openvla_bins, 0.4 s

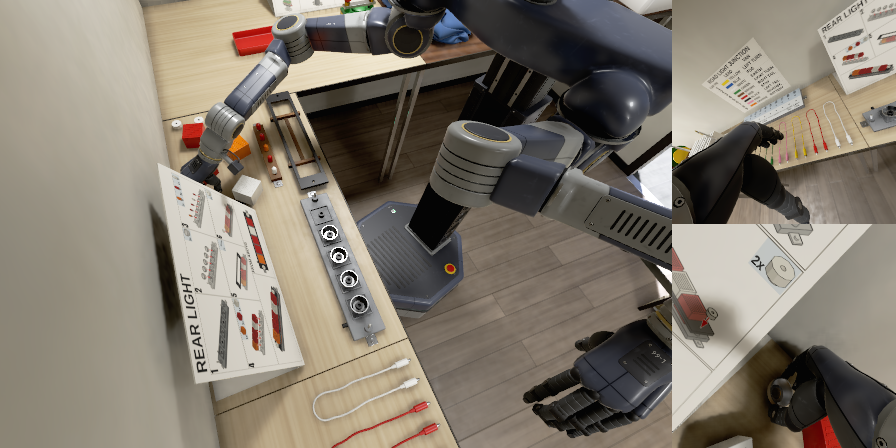R -350 -69 907, -4 49 87, -85 45 -29, 24, tips 15 19 125, 15 73 126, 6 43 74, -10 40 66, -21 39 59. L 311 206 465, -4 49 87, 79 -52 33, 96, tips 15 12 123, 21 -106 124, 4 -106 125, -13 -107 122, -28 -104 102. Base. Camera 792, 4 -49 -87

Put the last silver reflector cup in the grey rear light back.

134 110 98 128 128 128 20 128 140 126 130 117 126 128 128 125 128 128 125 128 129 125 128 128 128 128 128 128 255 128 128 128 128 128 128 128 128 128 128 128 128 128 128 128 128 128 128
